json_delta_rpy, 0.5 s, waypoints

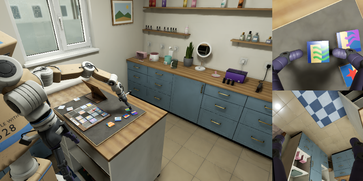R 439 -134 1249, 27 11 -96, -39 92 0, 126, tips 0 -74 146, 0 74 147. L 401 700 886, 31 26 -91, 63 -78 0, 53, tips 0 35 133, 0 -34 133. Base. Camera 703 -439 1675, -18 86 -47, 98 20 0

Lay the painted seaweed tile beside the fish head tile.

{"right": {"position": {"x": 0.1, "y": 0.3, "z": -0.1}, "rotation": {"roll": 0.0, "pitch": 0.1, "yaw": 0.0}, "index": {"index_x": 0.0, "index_y": -0.1, "index_z": 0.0}}, "left": {"position": {"x": -1.7, "y": 0.2, "z": -26.7}, "rotation": {"roll": -0.1, "pitch": 0.0, "yaw": 0.5}, "thumb": {"thumb_x": 0.0, "thumb_y": 0.0, "thumb_z": 0.1}, "index": {"index_x": 0.0, "index_y": 0.1, "index_z": 0.1}}, "base": {"forward": -0.1, "left": 0.1, "turn_left": 0.0}}
